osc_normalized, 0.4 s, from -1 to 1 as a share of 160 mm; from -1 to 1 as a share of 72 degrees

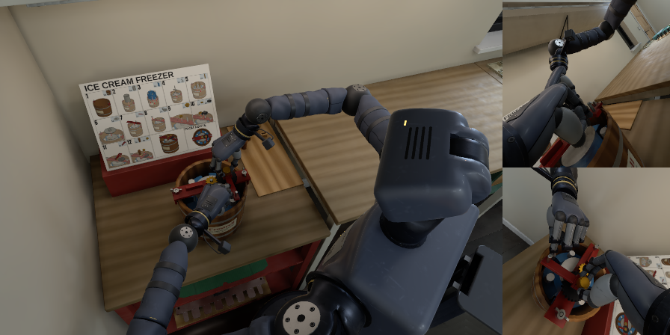R 530 -69 253, 0 -1 -100, 38 92 -1, 19, tips 14 29 124, 24 64 125, 6 63 125, -10 41 56, -22 42 51. L 460 -10 235, 14 -66 -74, -17 72 -67, 0, tips 21 -44 80, 18 -48 125, 6 -44 74, -10 -40 67, -22 -39 60. Base. Camera 101 396 1063, 36 -51 -78, -76 -64 6

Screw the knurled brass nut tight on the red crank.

[-0.004, 0.004, 0.001, -0.001, 0.000, -0.519, 0.92, 0.003, 0.014, -0.008, 0.002, -0.007, -0.002, 0.001, -0.009, -0.007, 0.001, 0.009, -0.005, 0.000, 0.000, 0.000, 0.000, 0.000, 0.000, 0.000, 0.000, 0.000, 1.00, 0.000, 0.000, 0.000, 0.000, 0.000, 0.000, 0.000, 0.000, 0.000, 0.000, 0.000, 0.000, 0.000, 0.000, 0.000, 0.000, 0.000, 0.000]
